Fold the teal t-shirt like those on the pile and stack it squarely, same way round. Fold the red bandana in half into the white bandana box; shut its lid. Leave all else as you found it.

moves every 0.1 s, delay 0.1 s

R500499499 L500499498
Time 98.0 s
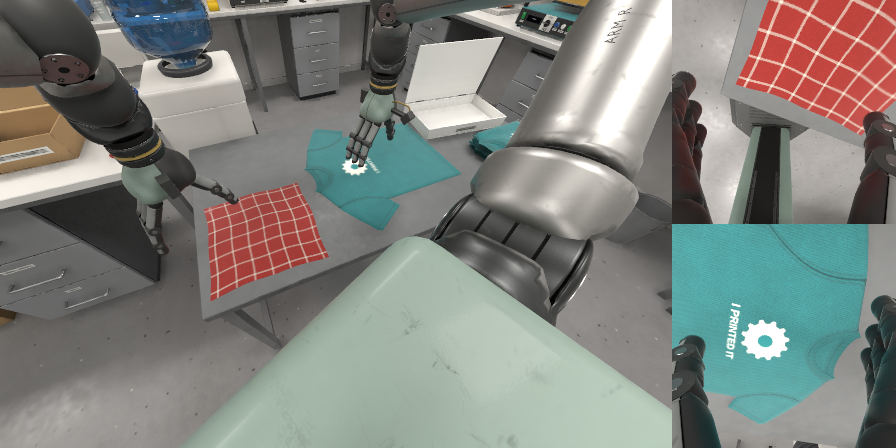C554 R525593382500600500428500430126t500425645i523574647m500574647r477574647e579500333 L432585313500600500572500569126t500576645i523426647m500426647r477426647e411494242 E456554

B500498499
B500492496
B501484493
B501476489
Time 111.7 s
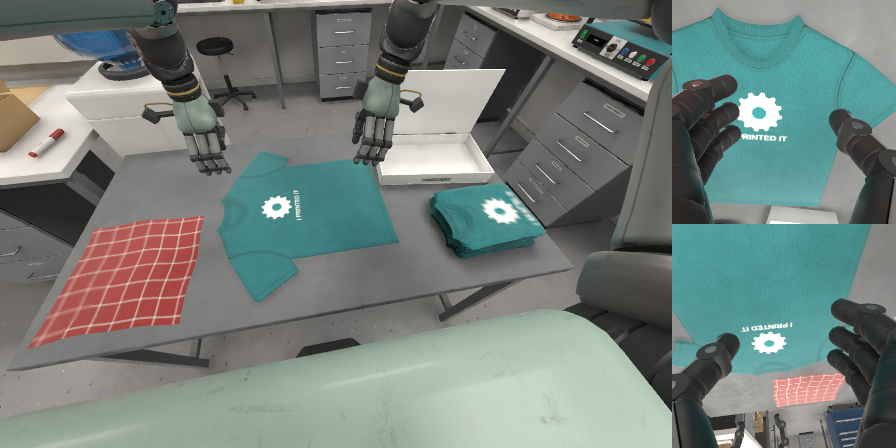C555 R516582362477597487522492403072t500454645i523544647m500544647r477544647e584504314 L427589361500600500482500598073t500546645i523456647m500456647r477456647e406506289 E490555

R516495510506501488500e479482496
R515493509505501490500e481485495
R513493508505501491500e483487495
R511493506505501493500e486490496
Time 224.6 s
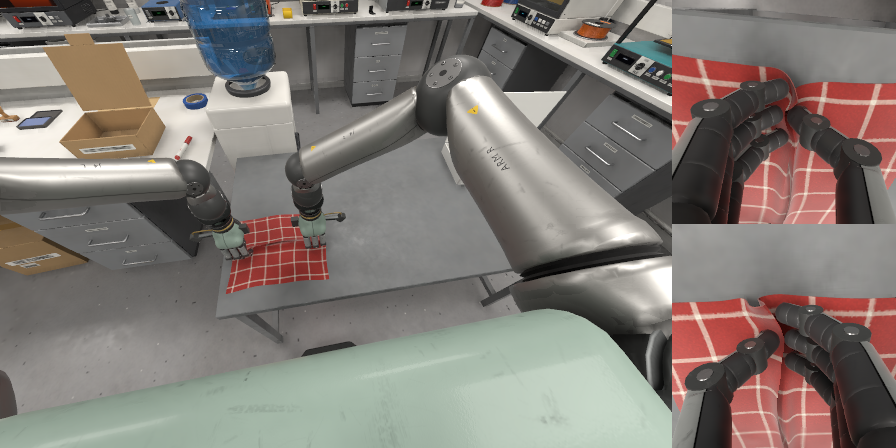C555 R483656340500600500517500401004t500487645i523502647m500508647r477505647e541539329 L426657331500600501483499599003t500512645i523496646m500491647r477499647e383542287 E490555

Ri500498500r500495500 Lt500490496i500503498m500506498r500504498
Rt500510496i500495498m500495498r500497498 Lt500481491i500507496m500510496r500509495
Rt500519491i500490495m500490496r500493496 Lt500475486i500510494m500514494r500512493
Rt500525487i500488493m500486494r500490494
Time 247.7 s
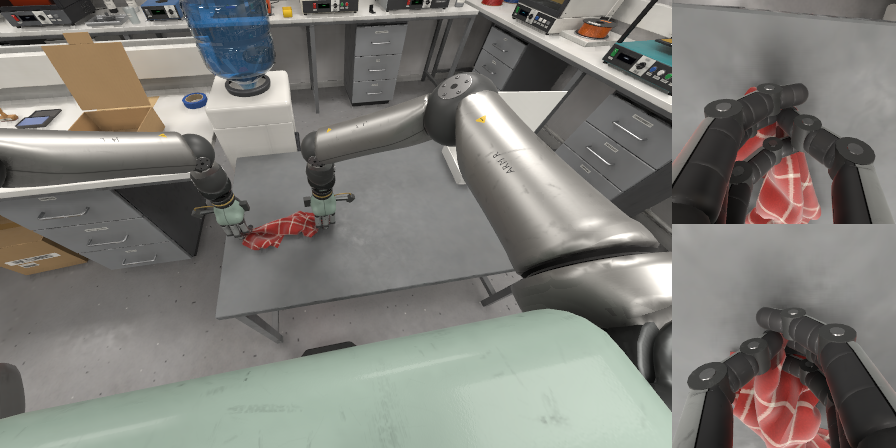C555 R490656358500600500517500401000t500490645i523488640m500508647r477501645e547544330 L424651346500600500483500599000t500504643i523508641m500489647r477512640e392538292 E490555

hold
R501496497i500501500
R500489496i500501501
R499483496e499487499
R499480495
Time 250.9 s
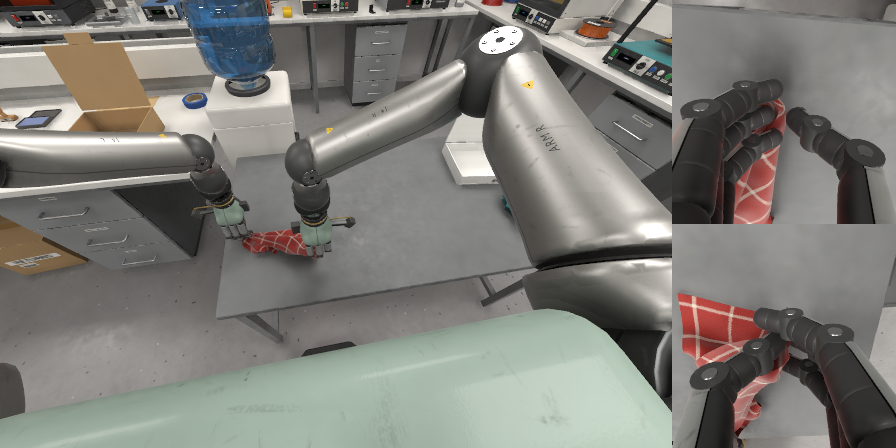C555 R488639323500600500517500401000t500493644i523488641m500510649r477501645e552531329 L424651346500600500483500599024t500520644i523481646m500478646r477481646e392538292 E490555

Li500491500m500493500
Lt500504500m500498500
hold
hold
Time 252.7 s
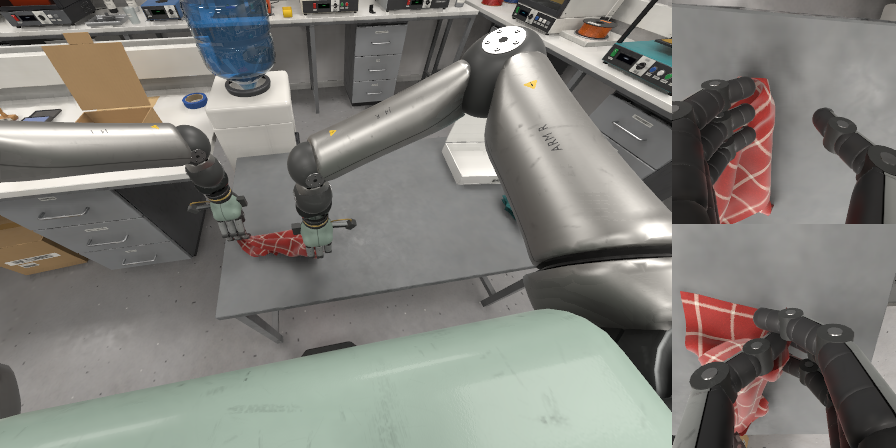C555 R488639323497600505517505402000t500493644i523488641m500510649r477501645e555531329 L425644346500600500484500599046t500533645i523469646m500469647r477469647e391533291 E490555

R502500497507500505500 L508475500500503500500
R502500497507500505500 L509478500500503501500
R502500497507500505500 L509483500500503501500
R502500497506500505500 L509489501500502500500
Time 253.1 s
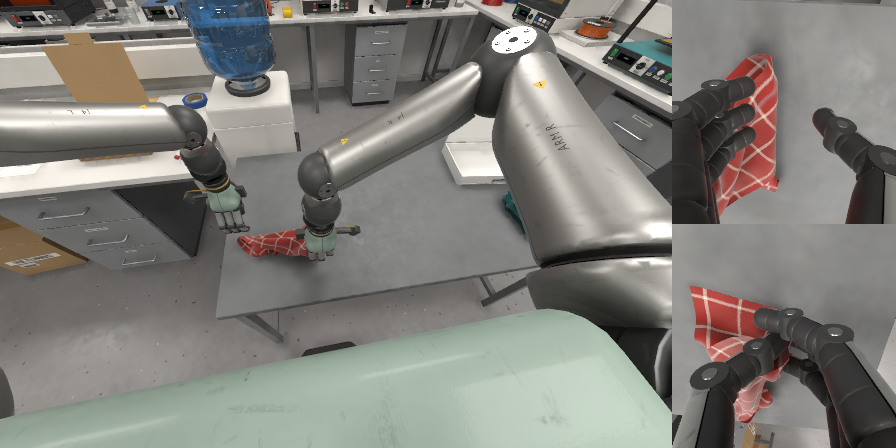C555 R488639323489598515516517403000t500493644i523488641m500510649r477501645e557532329 L428634346500600500489500599046t500533645i523469646m500469647r477469647e392528291 E490555

R501500497505500505500 L510496500500502500500
R501500497505500504500 L511499500500503500500e510497506
R501500497505500504500 L513499500500503500500
R501500497505500504500 L515499500500503500500
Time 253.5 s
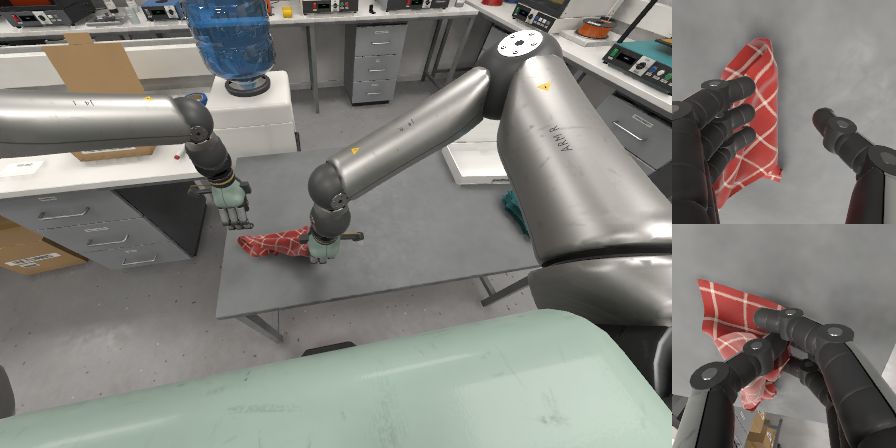C555 R488639322483596523515525404000t500493644i523488641m500510649r477501645e559533329 L432633347500600500493500600046t500533645i523469646m500469647r477469647e395527292 E490555

R502499497505500504500 L517499500500503500500
R502500497504500504500 L518499500500503500500
R501500497504500504500 L520500500500503500500
R500500498504500503500 L522500500500503500500
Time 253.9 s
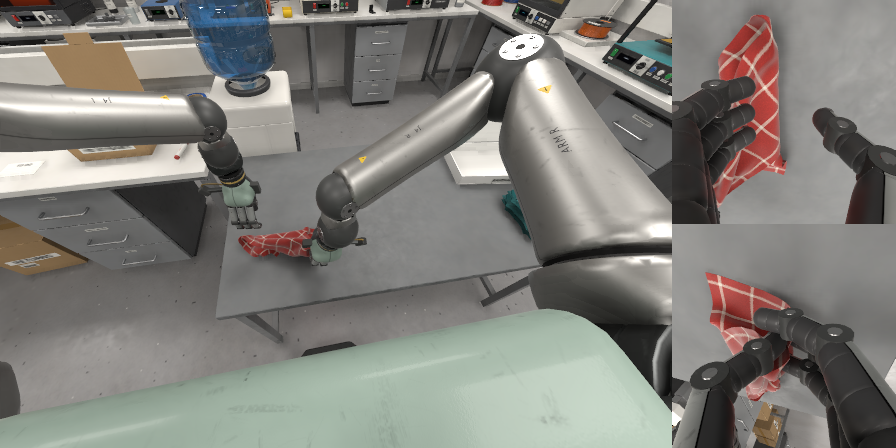C555 R489640321477593529513532406000t500493643i523488641m500510649r477501645e561534330 L439633347500600500497500600046t500533645i523469646m500469647r477469647e400527295 E490555

R501500498504499503500 L523500500500503500500
R501500497504499504500 L525501500500504500500
R501500497504500504500e502502500 L526501500500504500500
R501500497504500504500 L528501500501504500500
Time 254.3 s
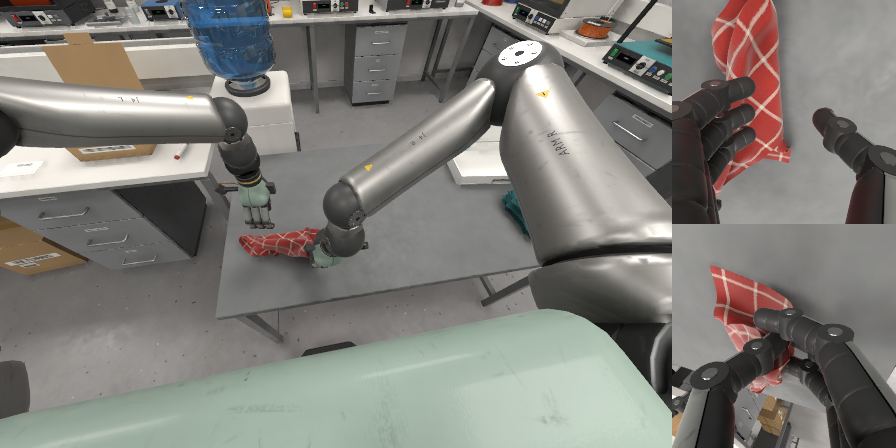C555 R489640321472590534511538408000t500493643i523488641m500510649r477501645e562535330 L450633348500600500503500600046t500533645i523469646m500469647r477469647e407528299 E490555

R501499498504500504500 L529501499501504500500
R501499498504500503500 L530501499500504500500
R501500497504500503500 L531502500500504500500
R501500497503500503500 L533503500500504499500e526502509
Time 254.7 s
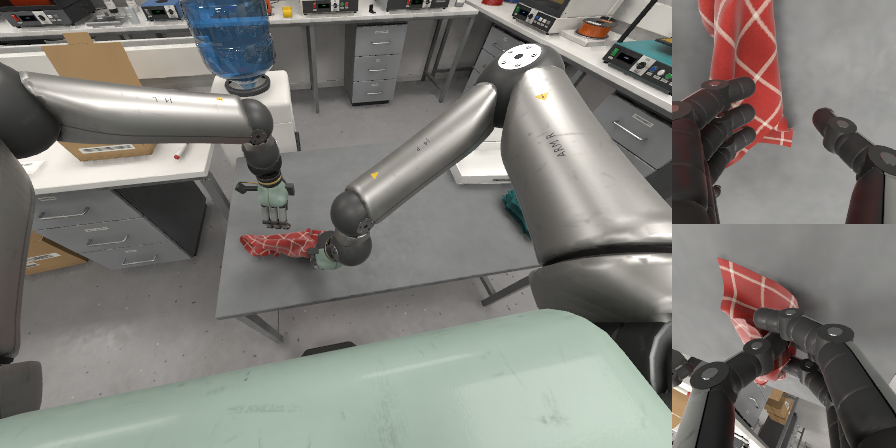C555 R489640320467586539509544411000t500493643i523488641m500510649r477501645e562537330 L462634348499600500509500600046t500533645i523469646m500469647r477469647e416529303 E490555

R501500497503500503500 L534503499500504499500
R500500497503500504500 L535503499500505500500
R500500498503500503500 L530503499500504500500
L517502499
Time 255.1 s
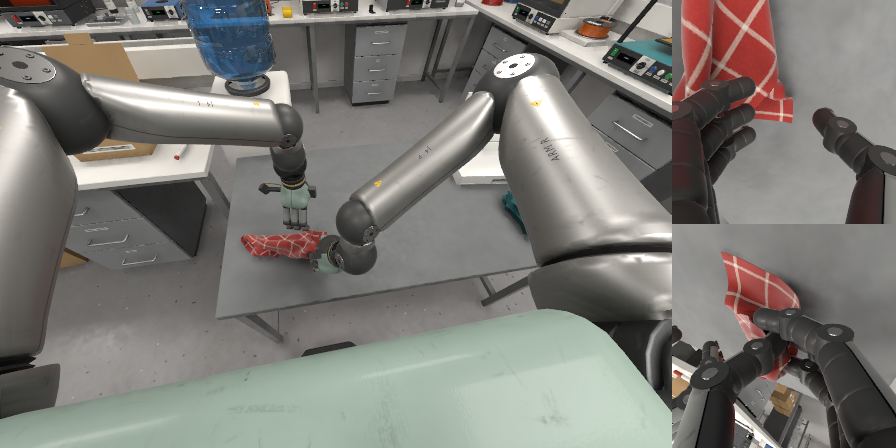C555 R489640320463582543507549413000t500494643i523488641m500510649r477501645e564539330 L477636349500600500515500599046t500533645i523469646m500469647r477469647e427530306 E490555

hold
hold
hold
hold
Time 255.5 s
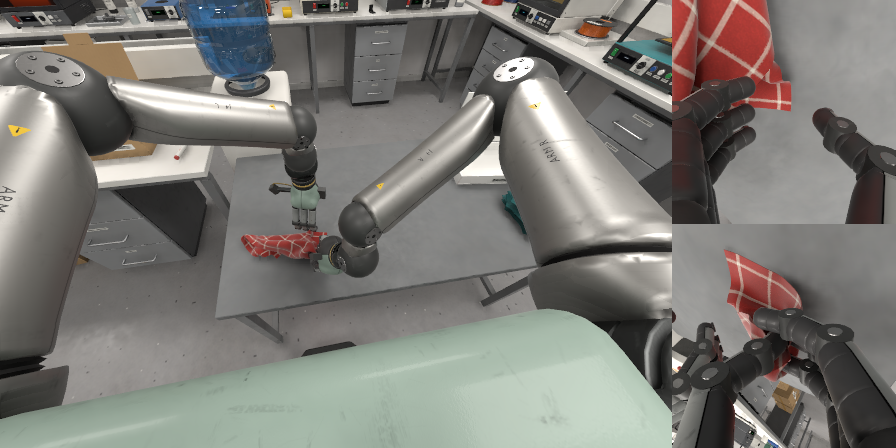C555 R489640320463582544507549413000t500494643i523488641m500510649r477501645e564539330 L479636349500600500516500599046t500533645i523469646m500469647r477469647e428531307 E490555

R500499498 L504499499t500499500i500501500m500501500r500501500
R499498497500500499500 L509500498t500497500
R498497497 L511502497500501500500t500494499i500503500m500503500r500503500
R497497497500500499500 L512503497t500499500i500501500m500501500r500501500
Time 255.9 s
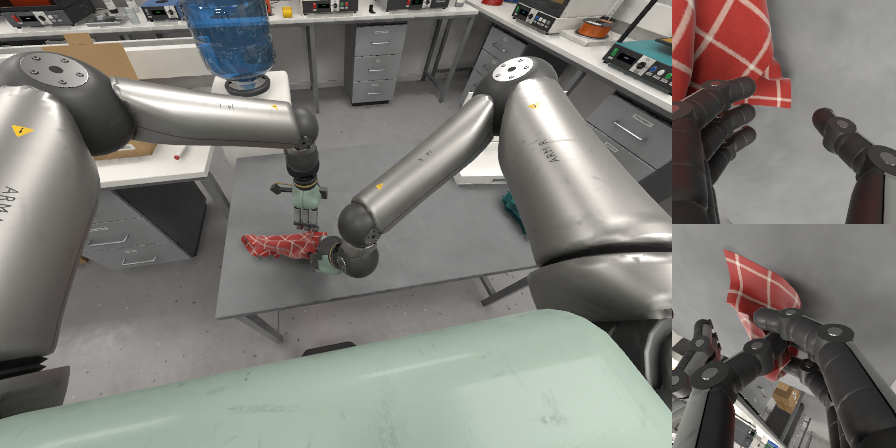C555 R488640319463582544507549413000t500494643i523488641m500510649r477501645e562539330 L482637349500600500516500599044t500531645i523470646m500470647r477470647e430531307 E490555

R497497496501500498500 L513503496t500501500
R497496495501501498500 L513504496i500499500r500499500
R497496495 L512506496501501500500
R497497495500500499500 L511508495
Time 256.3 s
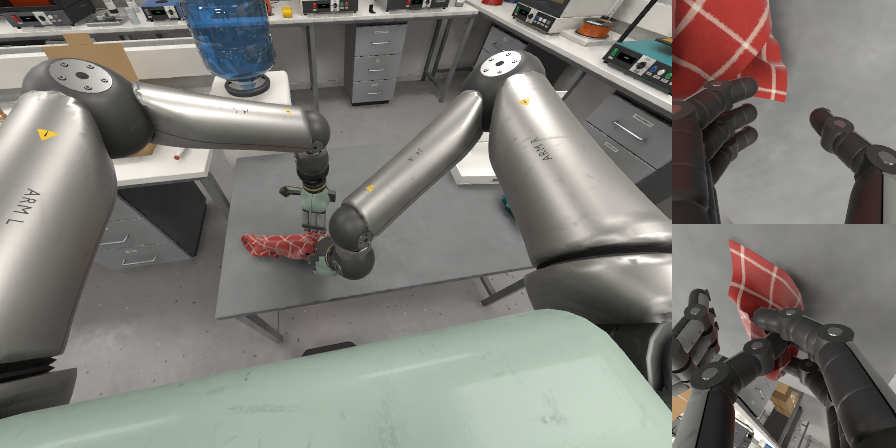C555 R487639318465583544508550413000t500494643i523488641m500510649r477501645e556537330 L487639348500600500517500599042t500531645i523471646m500471647r477471647e435533308 E490555

R497497495500500498500 L509508495
R497496495 L508508495
R497496494 L506509494
R497497494 L504510494
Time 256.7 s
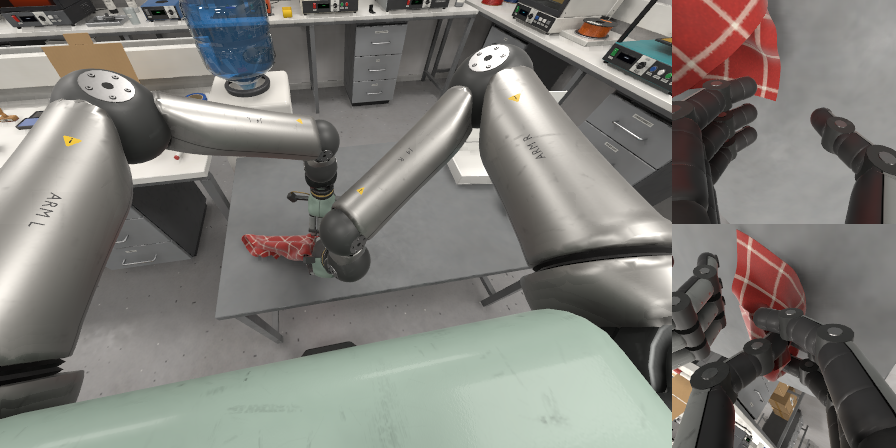C555 R486638316467583544508549413000t500494643i523488641m500510649r477501645e552535330 L491643346500600500518500598043t500531645i523471646m500471647r477470647e437536309 E490555

R497497495 L503511495
R497497495 L502510496
R498497495 L501509496
R498498496 L500508496
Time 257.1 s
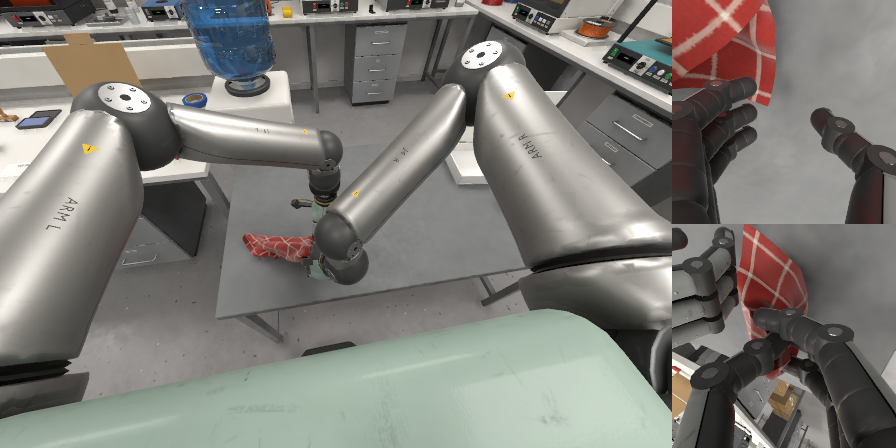C555 R485637314467583544508549413000t500494643i523488641m500510649r477501645e548535329 L493648344500600500518500598043t500531645i523471646m500471647r477470647e438540309 E490555

L500505497
hold
L500499499
hold
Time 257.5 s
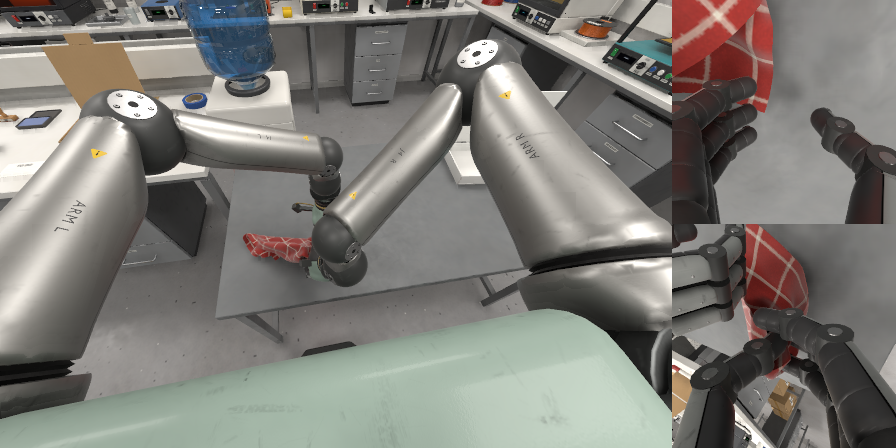C555 R485637314467583544508549413000t500494643i523488641m500510649r477501645e548535329 L493650344500600500518500598043t500531645i523471646m500471647r477470647e438540309 E490555

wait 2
L501499500500504500500t500503500i500497500m500497500r500497500
L502498501500508500500
L502498501500510500500r500498500
L502498501500510500500
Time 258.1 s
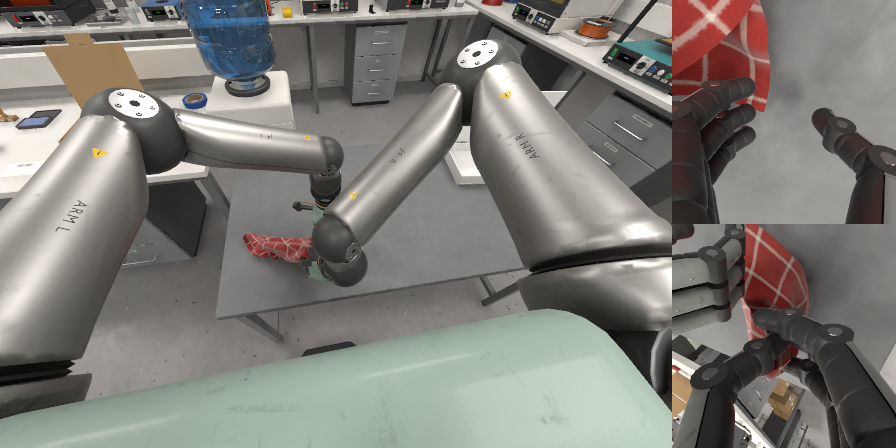C555 R485637314467583544508549413000t500494643i523488641m500510649r477501645e548535329 L493649344500600500525500597047t500533645i523468646m500468647r477468646e440540309 E490555

L502498501500512500500
L502498502500513500500
L503498501500514500500
L503498501500515500500
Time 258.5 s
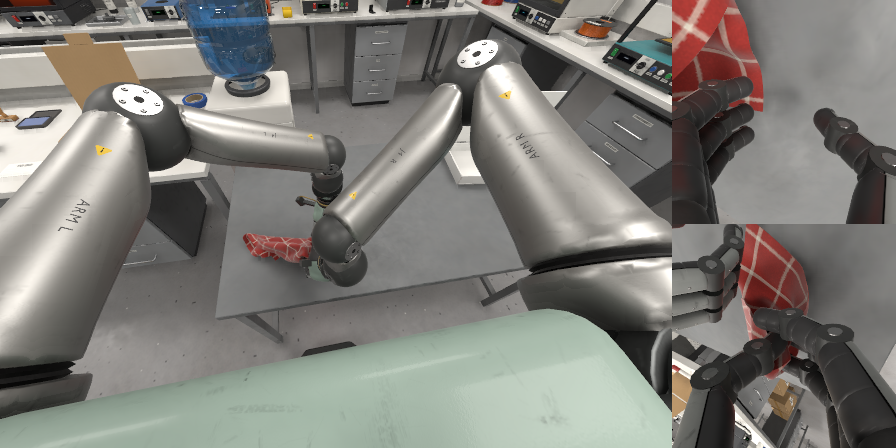C555 R485637314467583544508549413000t500494643i523488641m500510649r477501645e548535329 L494649345500600500543500590048t500534645i523468646m500468647r477468646e442538309 E490555

L502498501500515500500
L502498501500515500500
L502498500500517500500
L502498499501518500500
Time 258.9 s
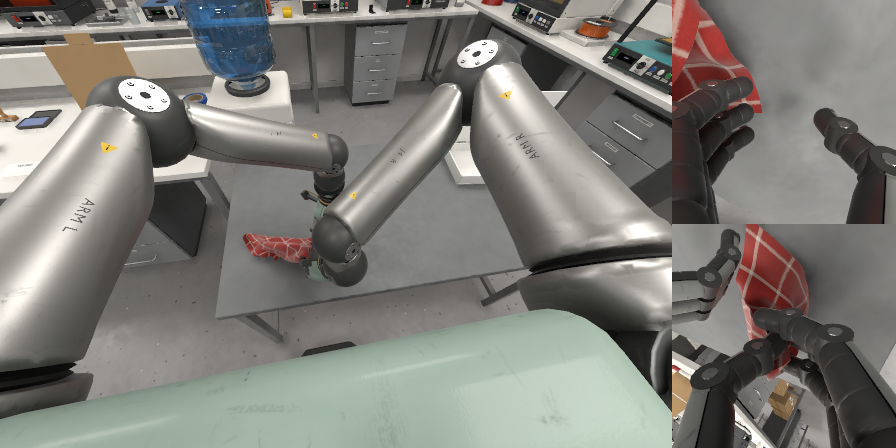C555 R485637314467583544508549413000t500494643i523488641m500510649r477501645e548535329 L496648346500600500563500578048t500534645i523468646m500468647r477468646e445536309 E490555

L501498499501518500500
L501499500500518500500e501501500
L500499499500518500500
L499500498500518500500
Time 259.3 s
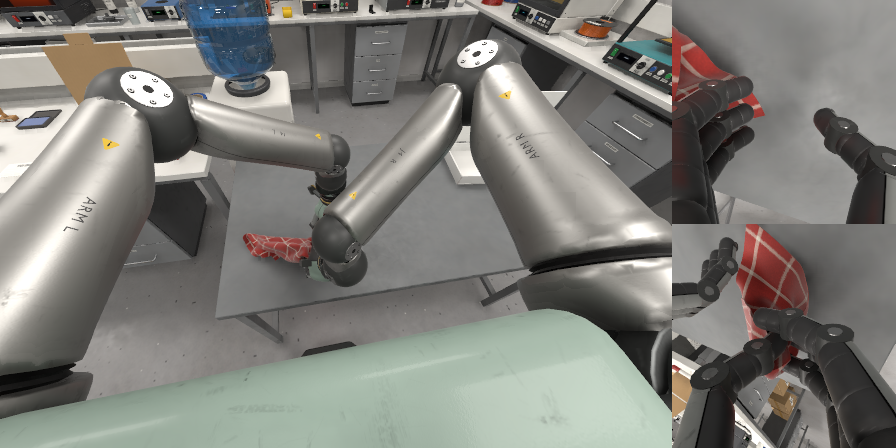C555 R485637314467583544508549413000t500494643i523488641m500510649r477501645e548535329 L496648346500600500582500558048t500534645i523468646m500468647r477468646e445535309 E490555

L499499498500518500500e499501500
L499500497500518500500
L499500497500517500500e498504501
L499500497500517500500
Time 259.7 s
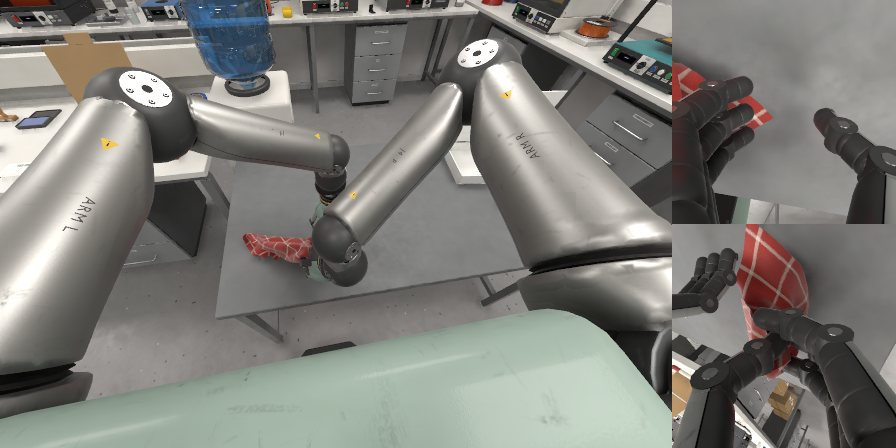C555 R485636314467583544508549413000t500494643i523488641m500510649r477501645e548534329 L496648346500600500594500533048t500534645i523468646m500468647r477468646e445535308 E490555

L498501496500517500500
R500499498 L498500495500517500500
L498500495500516500500e495502500
L498501494500515500500e494506501
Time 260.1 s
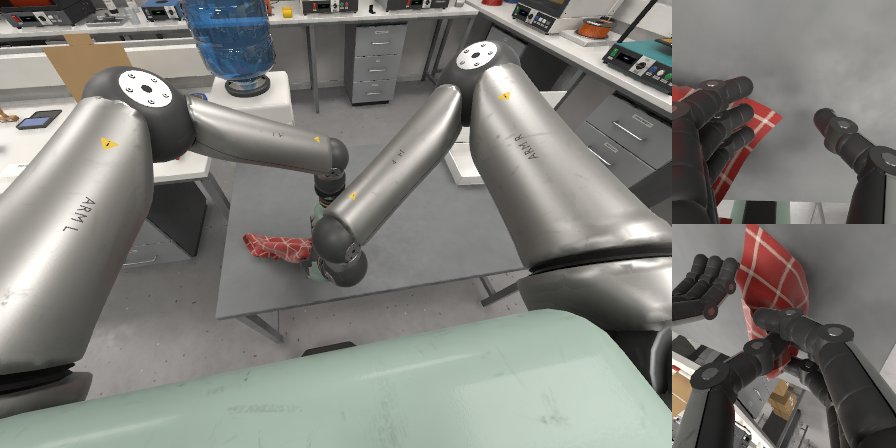C555 R485637314467583544508549413000t500494643i523488641m500510649r477501645e548535329 L495649344500600500600500508048t500534645i523468646m500468647r477468646e444535308 E490555

L497501494500514500500e497501500
L497500495500513500500
L498501495500513500500
L497501495500512500500
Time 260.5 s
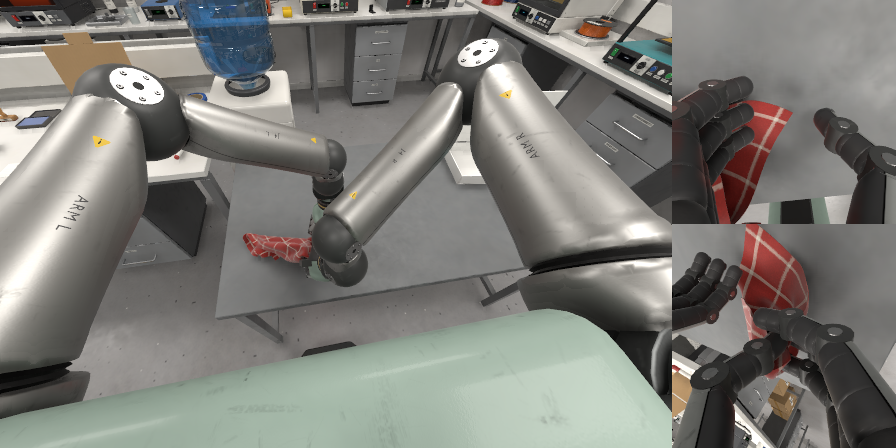C555 R485636314467583544508549413000t500494643i523488641m500510649r477501645e548534329 L495649342500600500599500487048t500534645i523468646m500468647r477468646e443533308 E490555

L497501495500511500500
L497501495500510499500
L497501495500509500500
L497500496501507500500e497504501
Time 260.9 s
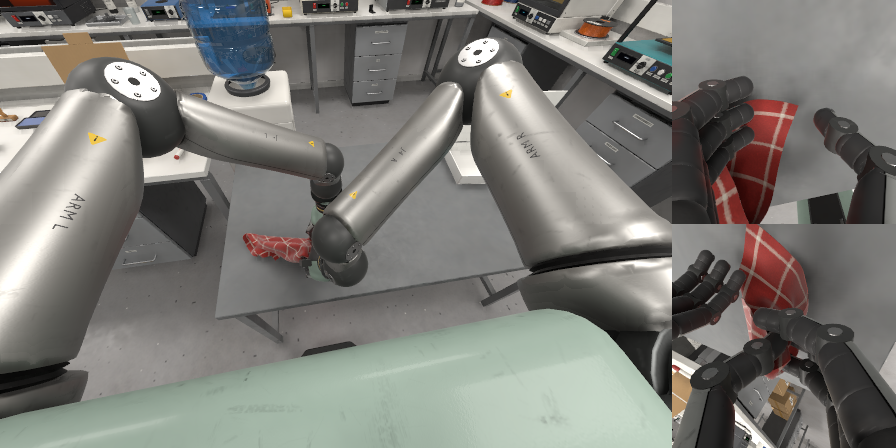C555 R485636314467583544508549413000t500494643i523488641m500510649r477501645e548534329 L493650341500600500596500470048t500534645i523468646m500468647r477468646e443532308 E490555

L499500497500504500500e497504501
hold
L500499499
hold
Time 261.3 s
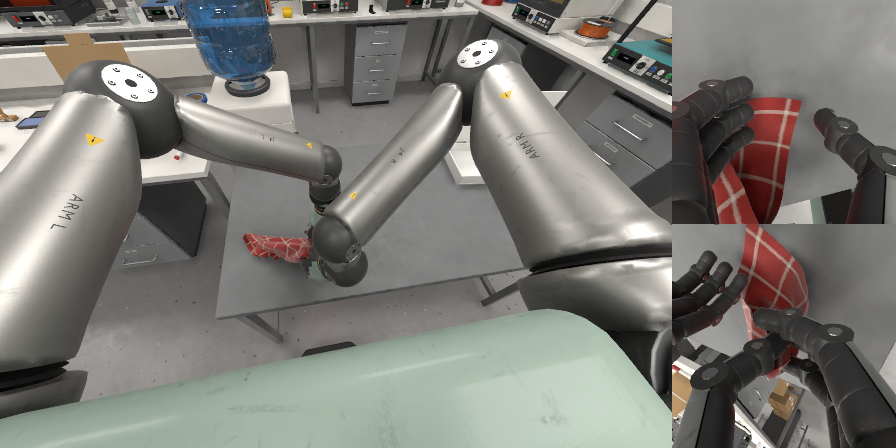C555 R485637314467583544508549413000t500494643i523488641m500510649r477501645e548535329 L493651340500600500594500465048t500534645i523468646m500468647r477468646e442533308 E490555

hold
L497499498
L494499498
L491500498
L491500497
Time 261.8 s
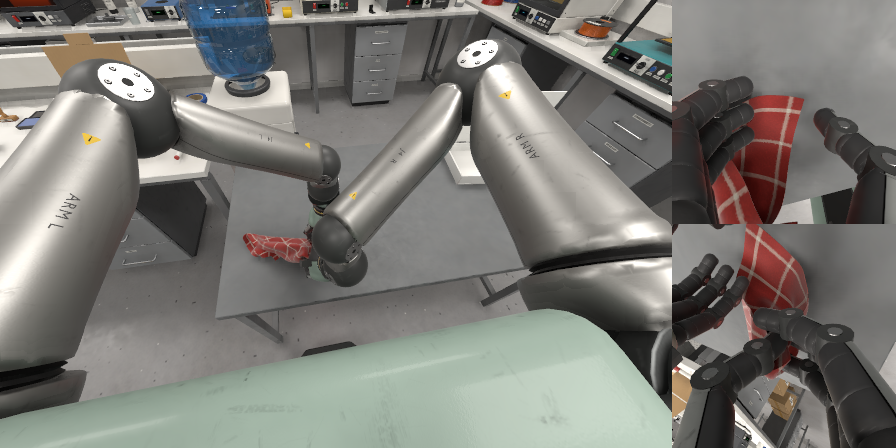C555 R485636314467583544508549413000t500494643i523488641m500510649r477501645e548535329 L491651340500600499594500466048t500534645i523468646m500468647r477468646e440533308 E490555

L491501497
L490501497
L491502497
L492503498
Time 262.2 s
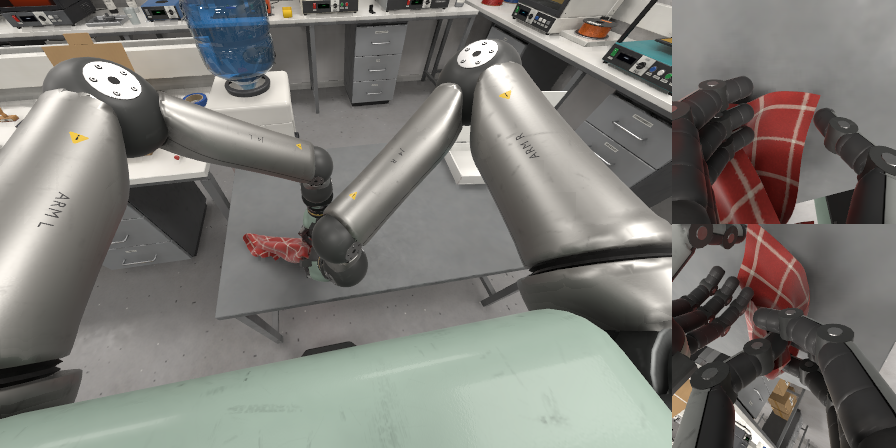C555 R485636314467583544508549413000t500494643i523488641m500510649r477501645e548534329 L487651339500600500594500466048t500534645i523468646m500468647r477468646e437532308 E490555

L494504498
L495505498
L497507498
L498507499e497513502
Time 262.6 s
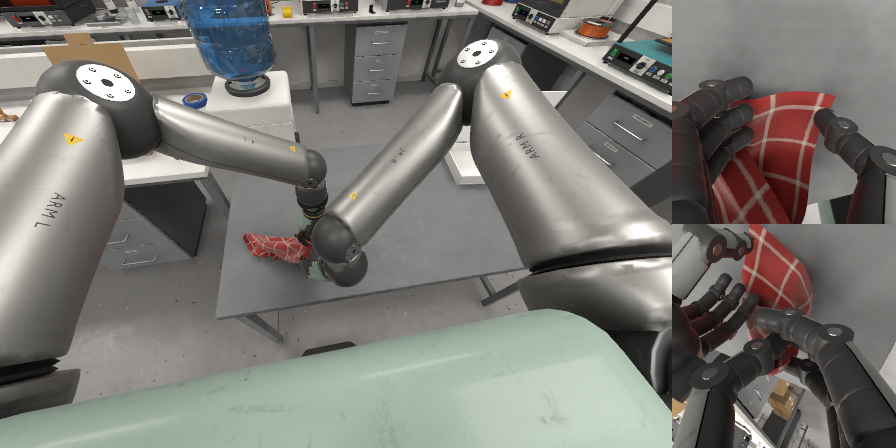C555 R485636314467583544508549413000t500494643i523488641m500510649r477501645e548534329 L485654338500600499594500466048t500534645i523468646m500468647r477468646e435534308 E490555

L499507499e496515502
L500505499e496511501
L500504499
L500503499
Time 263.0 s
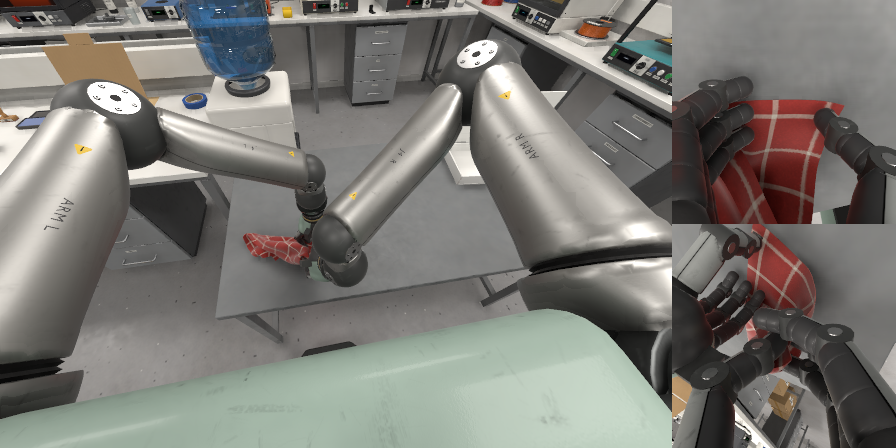C555 R485636314467583544508549413000t500494643i523488641m500510649r477501645e548534329 L484656338500600500594500466048t500534645i523468646m500468646r477468646e434538309 E490555

hold
hold
L500503499500500499500t500499500i500501500m500501500r500501500
Lt500495500i500505500m500504500r500504500
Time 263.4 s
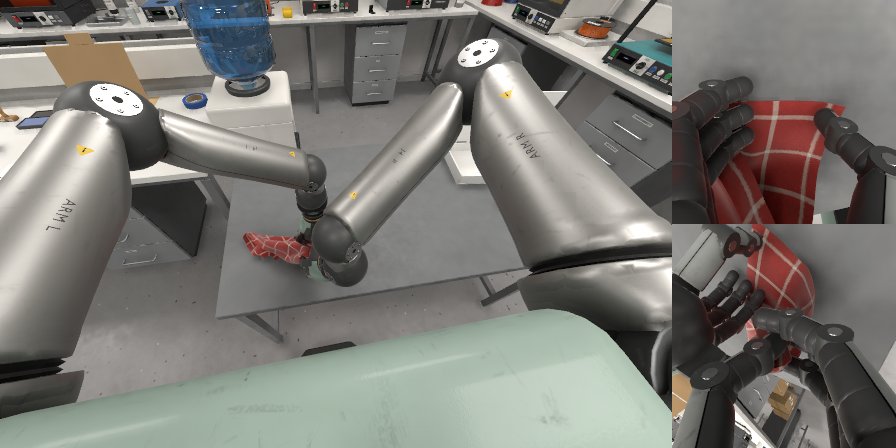C555 R485636314467583544508549413000t500494643i523488641m500510649r477501645e548534329 L484657339499600500594501466048t500534645i523468646m500468646r477468646e434538309 E490555

hold
Lm500504501r500504501
Lt500495500i500504500m500504501r500504501
Lt500495500i500504500
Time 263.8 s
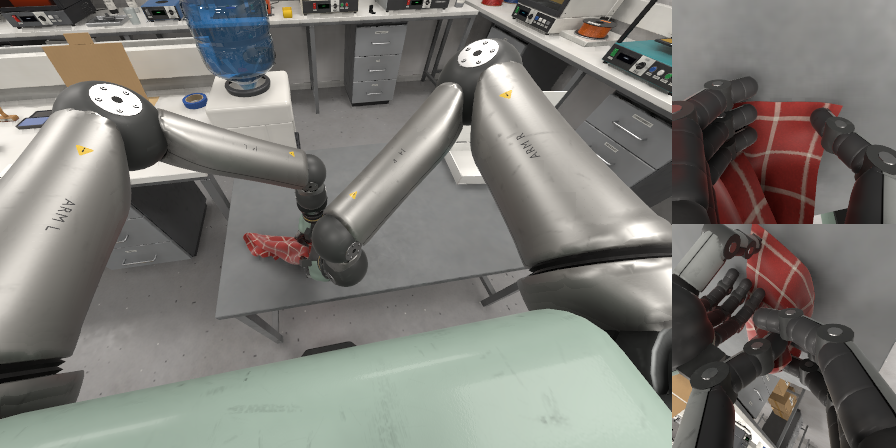C555 R485636314467583544508549413000t500494643i523488641m500510649r477501645e548534329 L484657339500600500594500466041t500530645i523472646m500471646r477471646e434538309 E490555

Lt500495500i500504500m500504500r500504500
Lt500495500i500504500m500504500r500504500
Lt500495500i500504500m500504500r500504500
Li500504500m500504500r500504500
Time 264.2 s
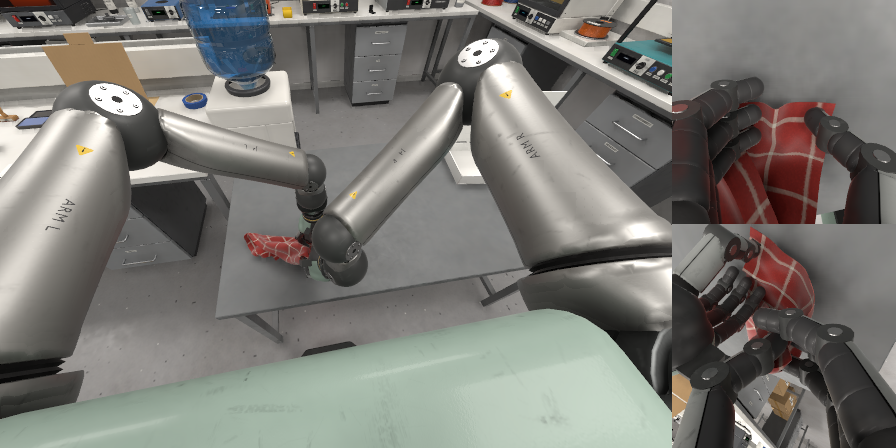C555 R485636314467583544508549413000t500494643i523488641m500510649r477501645e548534329 L484656339500600500594500466032t500525645i523477646m500475646r477475646e434538309 E490555

Lt500495500i500504500r500504500
Li500504500m500504500
Lt500495500i500504500m500503501r500503501
Lt500495500i500504500m500503501r500503501
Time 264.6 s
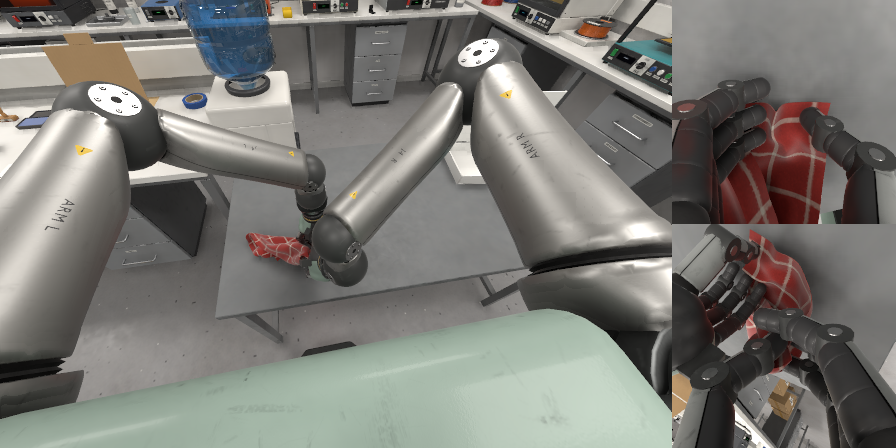C555 R485636314467583544508549413000t500494643i523488641m500510649r477501645e548534329 L485657339500600500594500466024t500521645i523482646m500479646r477479646e434538309 E490555

Li500504500m500503501r500503501
Lt500495500i500504500m500504500r500504500
Lt500495500i500504500m500504500r500504500
Li500504500m500504500r500504500
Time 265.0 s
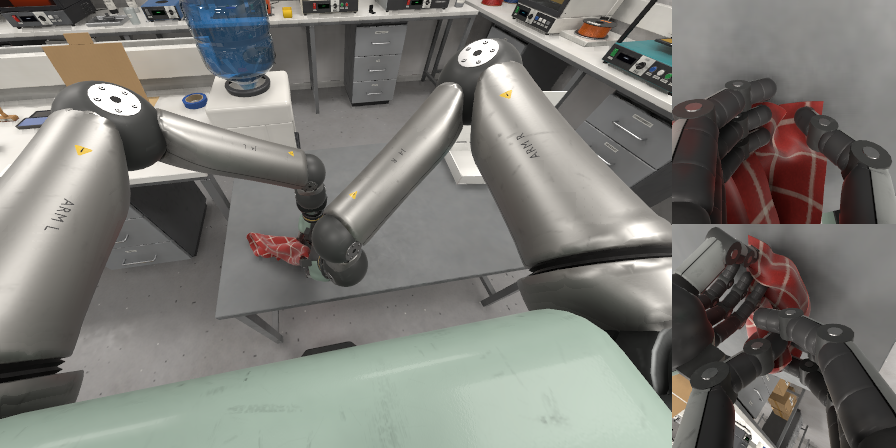C555 R485636314467583544508549413000t500494643i523488641m500510649r477501645e548534329 L485656339500600500594500466015t500517645i523486646m500484646r477483646e434538309 E490555

Lt500495500i500504500r500504500
Lt500495500i500504500m500504500
Lt500495500i500504500m500503501r500504501
Lt500495500i500504500m500504501
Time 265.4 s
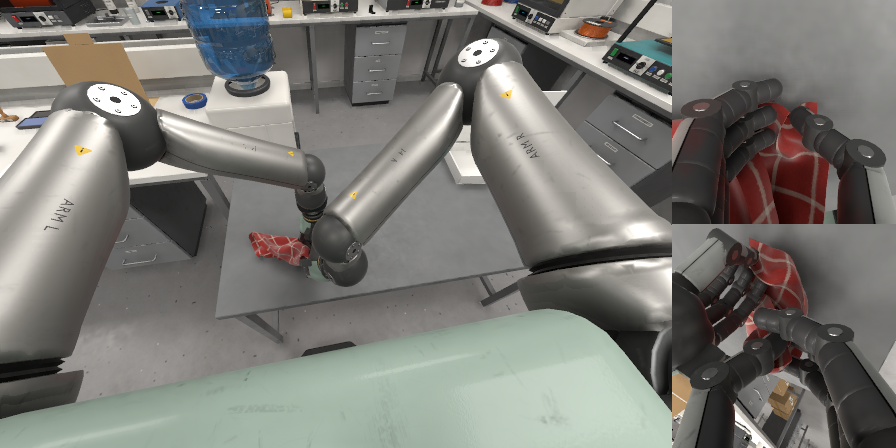C555 R485636314467583544508549413000t500494643i523488641m500510649r477501645e548534329 L485656339501600500594499465007t500513645i523491646m500488646r477488646e433538309 E490555

Lt500495500i500504500m500504500r500504500
Lt500495500i500505500m500504500r500504500
Lt500495500i500505500m500504500r500504500
Lt500495500i500505500m500504500r500504500
